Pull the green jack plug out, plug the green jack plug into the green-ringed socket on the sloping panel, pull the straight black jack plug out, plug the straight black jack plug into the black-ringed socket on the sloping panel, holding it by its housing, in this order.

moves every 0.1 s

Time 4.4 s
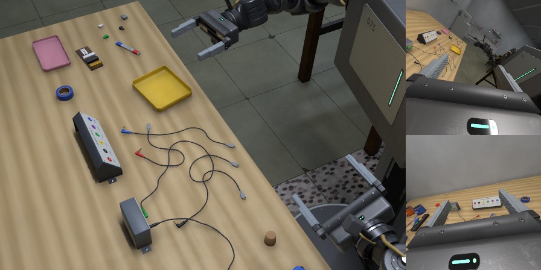C549 R485713507420507441441504581110e575736595 L552694390456507589579457543110e638722317

hold
B500500506
B500500520
R500500499 B500500538
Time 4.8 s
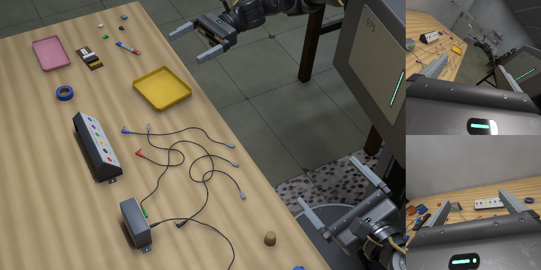C549 R483713502422507438438504578110e572736594 L555694388453507588578457546110e642722318

L501500498 B500500552
R500499498 B500500559
B500500558
R500500500 B500500548
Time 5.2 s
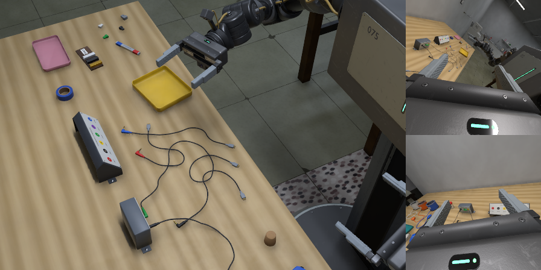C549 R480713480432507427427504568110e551737584 L567695378440507580570457557110e666722323

B500500533
B500500514
R500500502 L499500502
hold
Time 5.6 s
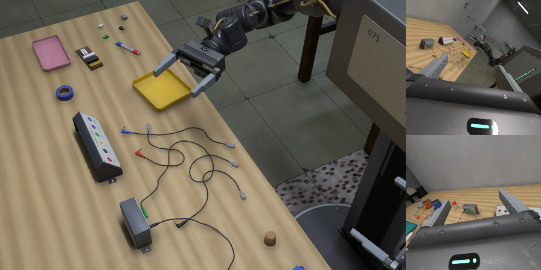C549 R479713472437507423423504564110e545737579 L573695375435507576566457561110e675722326

hold
hold
hold
R498507489500500498460
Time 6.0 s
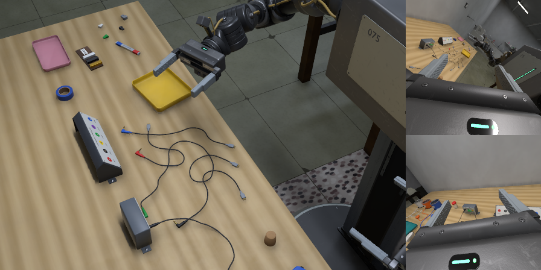C549 R479713472436507423423504564110e545736579 L573695375435507576567457561110e674722326

R496514477499501495460
R495520469497502490460
R496524467497502485460
R497527469497502483460
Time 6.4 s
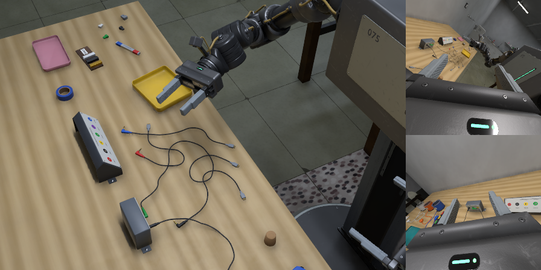C549 R477722459436515424427519565061e540745567 L572695375435507576566457561110e674722326

R498527471496502482460
R498528472496502482500
R497528473496502482500
R497529474496502482500
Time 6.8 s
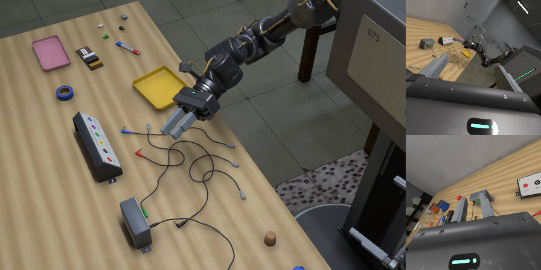C549 R476734447439526425437541566029e534750555 L572695375435507576567457561110e674722326

R498530475496502482500
R498531476496503482500
R497530476497503482500
R496530476497502482500
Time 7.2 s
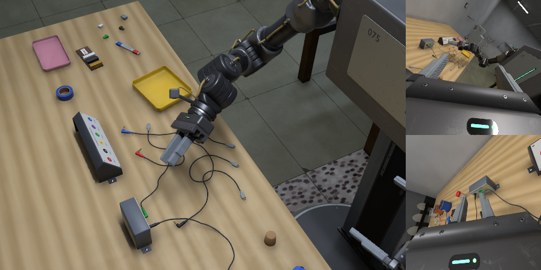C549 R475746437445538426452559565029e531753545 L573695375435507576567457561110e674722326

R495531477496502482500
R495531480496502485500
R495528482497502488500
R495522486499501493500
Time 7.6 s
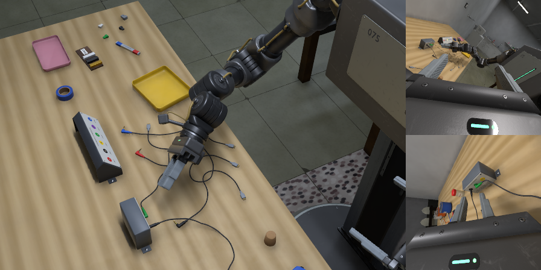C549 R473759428451545425467570563029e530755536 L572695375435507576567457561110e674722326

R496515491500500497500
R497508495
hold
hold
hold
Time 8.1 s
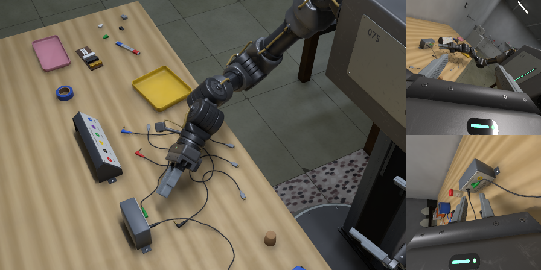C549 R472762426452545425468571563029e530756534 L572695375435507576567457561110e674722326

R494504495
R488509490
R485513485
R486513483
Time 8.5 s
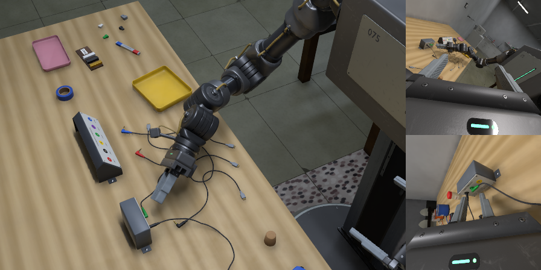C549 R468765423452546425468571563029e529756530 L572695375435507576567457561110e674722326

R488511484
R491508487500500500496
R494505491
R497503494500500500488
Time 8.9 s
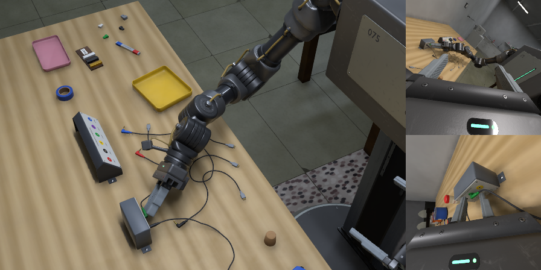C549 R464769417452546425468571563025e527756524 L572695375435507576567457561110e674722326

R499501496
R500499495
R500499496
R500499498
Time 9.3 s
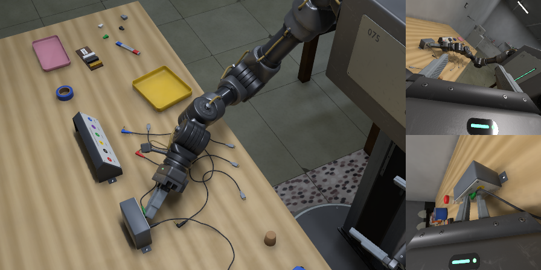C549 R463769415452546425468571563017e527756522 L572695375435507576567457561110e674722326

hold
R499499501500500500496
hold
R500499500500500500483
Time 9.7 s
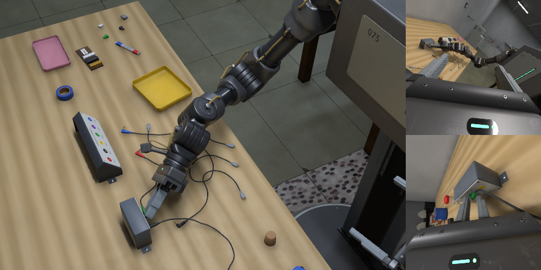C549 R463769415452546425468571563015e527756522 L572695375435507576567457561110e674722326

hold
hold
hold
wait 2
R502500502
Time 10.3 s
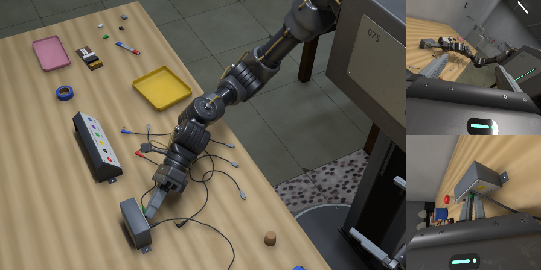C549 R463769415452546425468571563006e527756522 L572695375435507576567457561110e674722326

R505499503
R509499505
R511499506e509505505
R513499507e510505506
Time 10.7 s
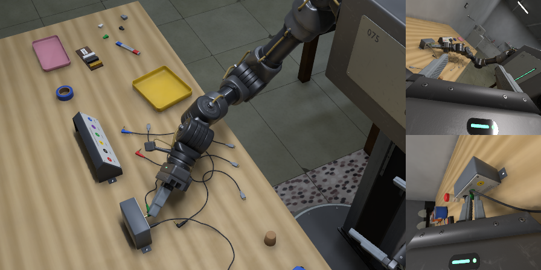C549 R466769417452546425468571563006e529757524 L572695375435507576567457561110e674722326

R511498507
R507493509
R503486512500500499500
R499476519499501495500
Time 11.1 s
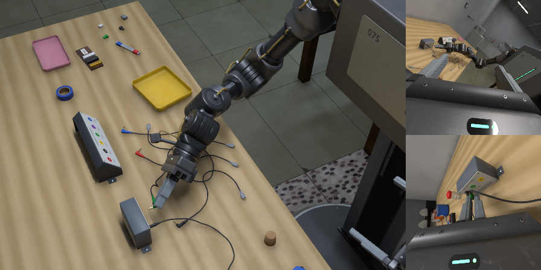C549 R469764421453546425469571563006e530757528 L572695375435507576567457561110e674722326

R494469525498502492500
R490464531498502488500
R486462535498503484500
R483465540498503482500
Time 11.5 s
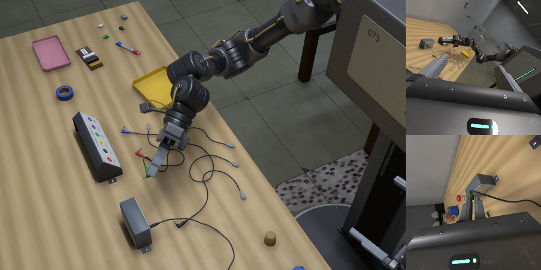C549 R464749435458551425485578561006e518747536 L572695375435507576567457561110e674722326

R480469542497503482500
R478475545497503482500
R476482547497504482500e482462533
R474492548497504482500e489464535
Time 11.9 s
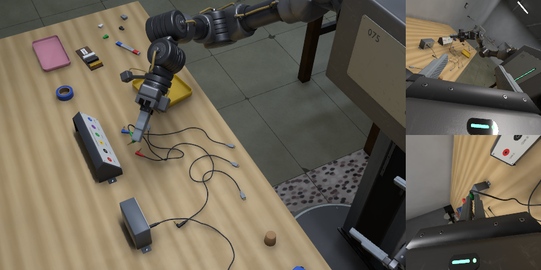C549 R456741451467557425506581559006e507731548 L573695375435507576567457561110e674722326

R473503547497503483500
R471514546497504483500
R472523543497504482500
R472530539498504483500e494484508
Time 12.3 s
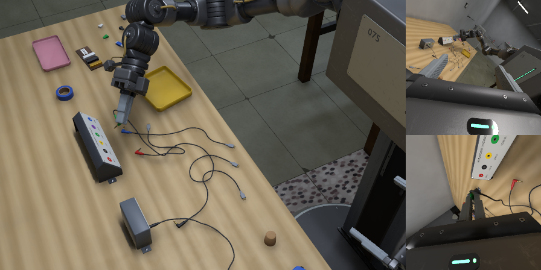C549 R443747472480561423532578553006e506722557 L573695375435507576567457561110e674722326

R473533535498504485500e491484502
R476531527499503490500
R481527518
R486520509501501499500
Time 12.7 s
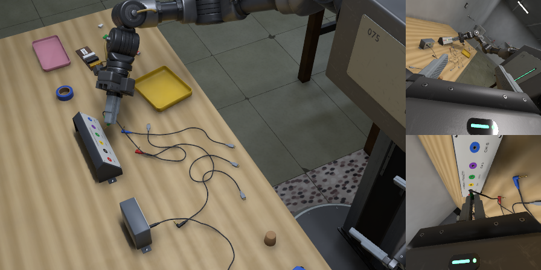C549 R434758481485562423543574551006e502717556 L572695375435507576566457561110e674722326

R490513503
R494506501500500500500
R498502500
hold
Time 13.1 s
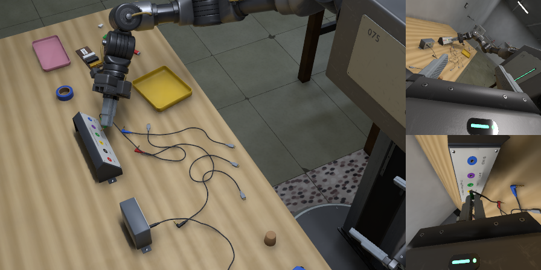C549 R432762482485562423544574551006e500717553 L572695375435507576567457561110e674722326

hold
hold
hold
hold
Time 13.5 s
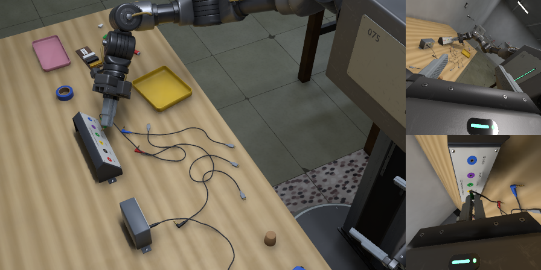C549 R432762482485562423544574551006e500717553 L572695375435507576567457561110e674722326

R500500499
hold
hold
hold
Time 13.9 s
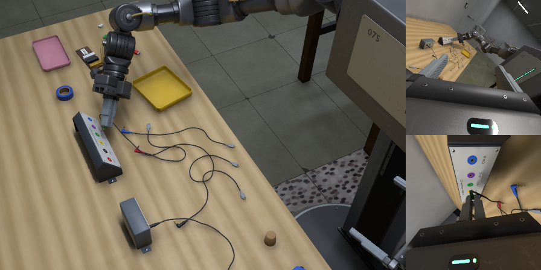C549 R432762482485562423544574551006e500717553 L572695375435507576567457561110e674722326

hold
R496502499
R493504498500500499500
R494504497
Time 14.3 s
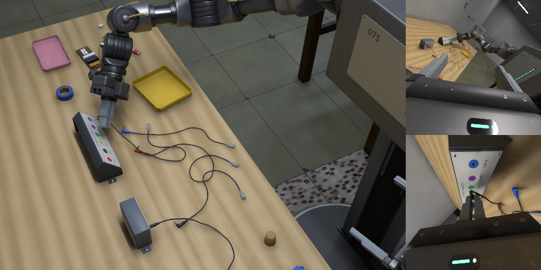C549 R430762481486562423544574551006e499716551 L573695375435507576567457561110e674722326

R496503498
R497502499
R497502499
R498502499
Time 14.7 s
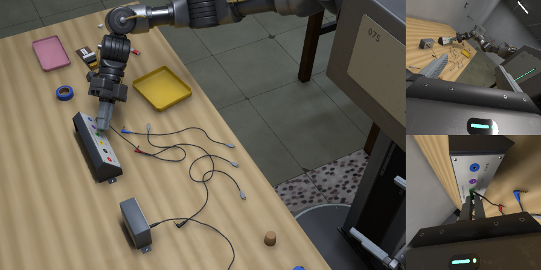C549 R429764481486562423544574551006e497716549 L573694375435507576567457561110e674722326

hold
hold
hold
R498501500
R496503499
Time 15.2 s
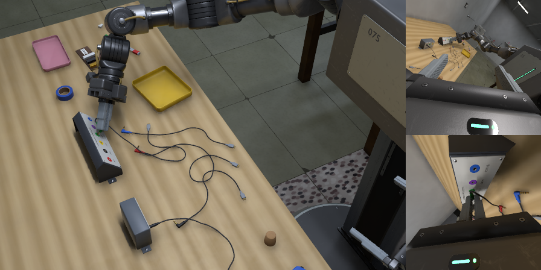C549 R429764480486562423544574551006e497715549 L573695375435507576567457561110e674722326

R495504498
R494505497
R494505497
R494505498
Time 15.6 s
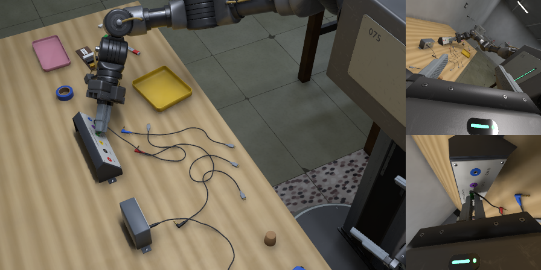C549 R428765480486562423544574551006e496715546 L573694375435507576567457561110e674722326

R494506498
R493506497
R493506497
R494505497
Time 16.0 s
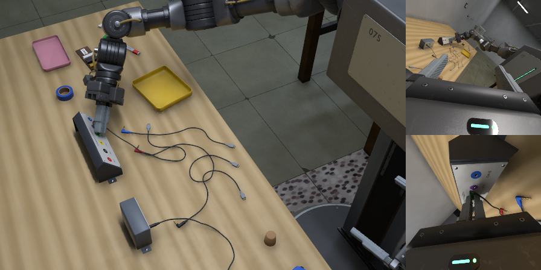C549 R427765480487562423544574551006e495714545 L573694375435507576567457561110e674722326

hold
R495504497
R494505497
hold
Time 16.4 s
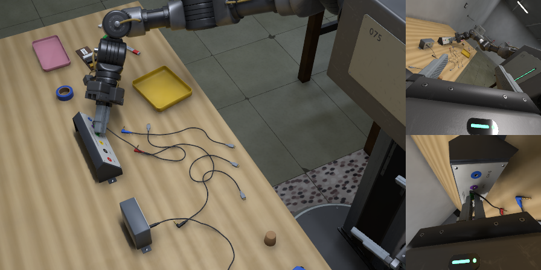C549 R427765480487562423544574551006e495714544 L573694376435507576567457561110e674722326

R496503498
R498501499
R500500500
R501499501
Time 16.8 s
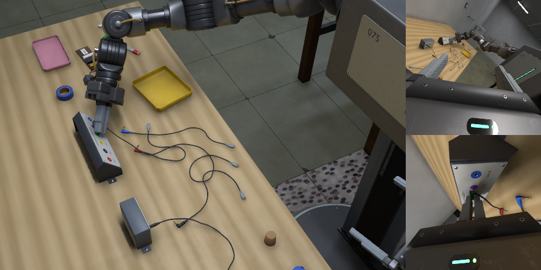C549 R427765480486562423544574551006e495715546 L572695375435507576566457561110e674722326

hold
hold
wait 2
R501498500500499500512
hold
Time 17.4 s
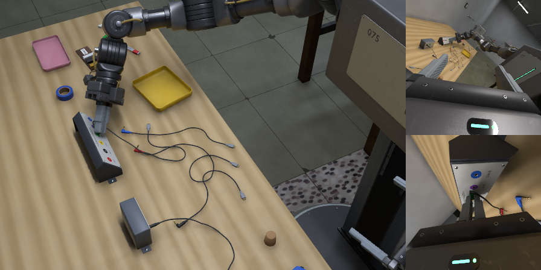C549 R427765480486562423544573552006e496715546 L572695375435507576566457561110e674722326

hold
R501499501
hold
hold
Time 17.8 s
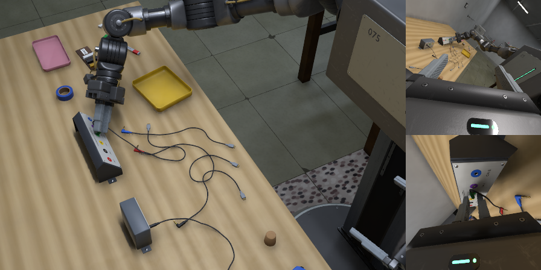C549 R427765480486562423544574551018e496715546 L572695375435507576567457561110e674722326

R501499501500500500503
R505495502
R512491499500500502500
R519488492500500504500
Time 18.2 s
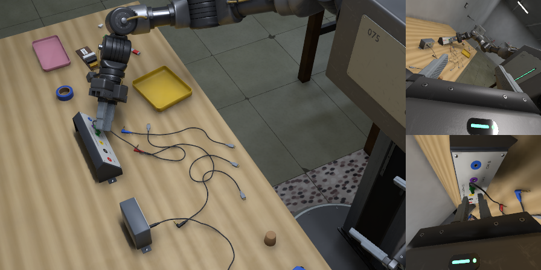C549 R429763480486562423543574552021e498716550 L572695375435507576567457561110e674722326

R525489482501499507500
R530492471502497512500
R532494463503496515500
R532496460503496516500
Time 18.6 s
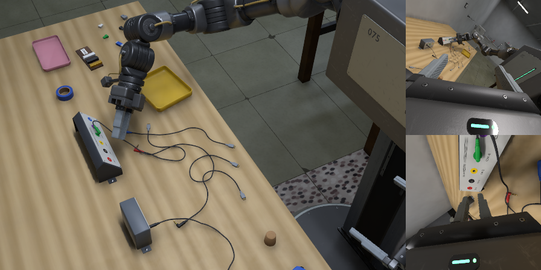C549 R443759467477562425527578556021e506724556 L572695375435507576567457561110e674722326

R530498458502496517500
R528500458502496517500e514525489
R527501458502496517500
R527501456502496517500
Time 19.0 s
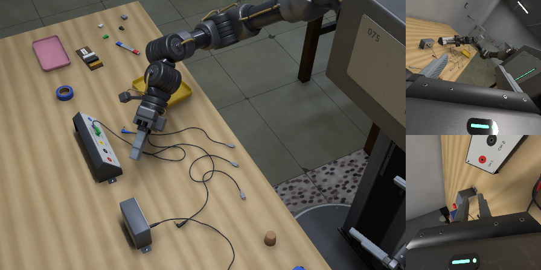C549 R455760450467557425504580560021e512734552 L572695375435507576567457561110e674722326

R526502457503496517500
R525503456503496518500
R524505455503497518500
R523506455502497517500
